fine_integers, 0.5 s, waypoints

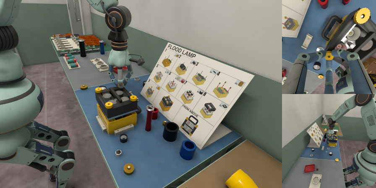R 366 -286 138, 1 1 -100, -100 -7 -1, 18, tips 0 -17 145, 16 7 145, -14 8 145. Base. Camera 124 -820 459, 46 71 -53, 85 -52 5
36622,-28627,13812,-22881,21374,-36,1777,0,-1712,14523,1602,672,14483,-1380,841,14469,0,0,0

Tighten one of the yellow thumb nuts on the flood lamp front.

36612,-28772,14593,-22790,21478,-11,2678,0,-2239,14570,1979,871,14515,-1708,1021,14501,-4,-6,0
